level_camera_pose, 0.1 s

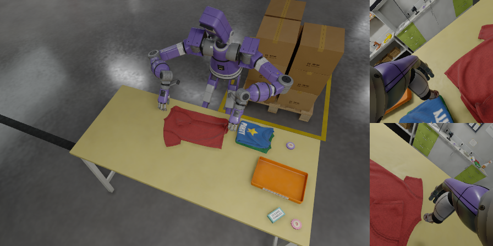R -194 1259 1086, 3 100 8, -35 9 -93, 40, tips 15 19 124, 21 74 125, 4 74 125, -13 75 122. L 239 1258 905, 4 100 8, 42 -9 91, 39, tips 14 -20 125, 22 -74 126, 4 -74 126, -13 -74 121. Base. Camera 1432, -4 80 60, 100 5 0
R451815522503600508465509407040t500500500i500500500m500500500r500500500 L560815476504600508542491591039t500500500i500500500m500500500r500500500 B500500500

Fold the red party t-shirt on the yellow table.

R451815521503600508465509407040t500501500i500499500 L560815476503600508542491591039 B545529501
